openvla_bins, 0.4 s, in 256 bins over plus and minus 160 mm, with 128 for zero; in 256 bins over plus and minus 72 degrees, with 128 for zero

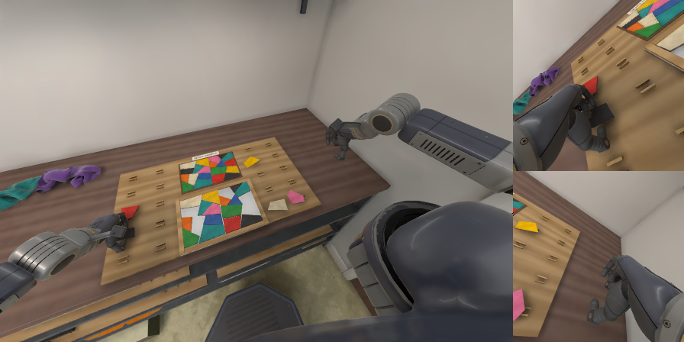R 260 -69 594, -1 65 76, -14 -75 65, 32, tips 15 14 109, 16 79 109, 6 44 74, -10 40 66, -22 39 60. L -430 212 564, 2 64 76, 34 71 -61, 27, tips 16 -17 106, 16 -76 107, 6 -43 74, -10 -40 66, -22 -39 60. Base. Camera 1418, 0 -65 -76

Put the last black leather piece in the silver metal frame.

128 128 128 128 128 128 86 128 128 128 128 128 128 128 128 128 128 128 128 128 128 128 128 128 128 128 128 128 55 128 127 128 128 131 128 128 128 128 127 128 128 128 128 128 128 128 128
